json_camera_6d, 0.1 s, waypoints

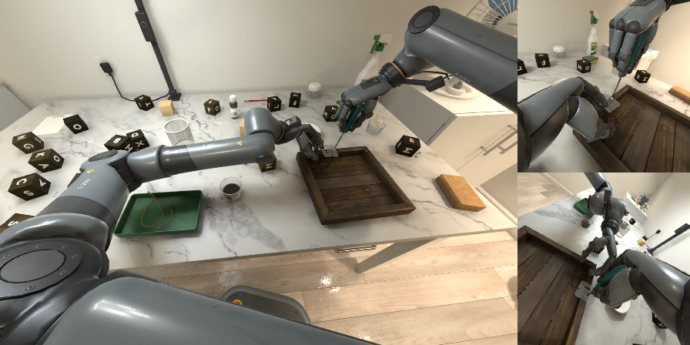R 268 -141 521, 0 65 76, -100 -4 3, 1, tips 25 36 122, 25 62 126, 6 45 119, -14 43 56. L 184 -67 550, 66 67 34, -43 71 -57, 34, tips 17 -22 124, 26 -72 125, 6 -72 124, -15 -72 121. Base. Head 13 50. Camera 440, 0 -65 -76
{"right": {"position": [0.268, -0.141, 0.521], "rotation": [-0.044, 0.758, -0.651, -0.999, -0.036, 0.027], "gripper": 0.001, "thumb": [0.025, 0.036, 0.122], "index": [0.025, 0.062, 0.126], "middle": [0.006, 0.045, 0.119], "ring": [-0.014, 0.043, 0.056]}, "left": {"position": [0.184, -0.067, 0.550], "rotation": [0.615, -0.233, -0.753, -0.426, 0.706, -0.566], "gripper": 0.034, "thumb": [0.017, -0.022, 0.124], "index": [0.026, -0.072, 0.125], "middle": [0.006, -0.072, 0.124], "ring": [-0.015, -0.072, 0.121]}, "base": [0.000, 0.000, 0.000], "head": [0.219, 0.866]}

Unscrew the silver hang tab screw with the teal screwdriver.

{"right": {"position": [0.269, -0.141, 0.526], "rotation": [0.217, 0.735, -0.643, -0.976, 0.165, -0.140], "gripper": 0.001, "thumb": [0.022, 0.050, 0.117], "index": [0.023, 0.046, 0.120], "middle": [0.006, 0.046, 0.119], "ring": [-0.013, 0.043, 0.056]}, "left": {"position": [0.184, -0.060, 0.559], "rotation": [0.622, -0.250, -0.742, -0.424, 0.689, -0.588], "gripper": 0.034, "thumb": [0.017, -0.021, 0.124], "index": [0.026, -0.072, 0.125], "middle": [0.006, -0.072, 0.125], "ring": [-0.015, -0.076, 0.122]}, "base": [0.000, 0.000, 0.000], "head": [0.213, 0.866]}
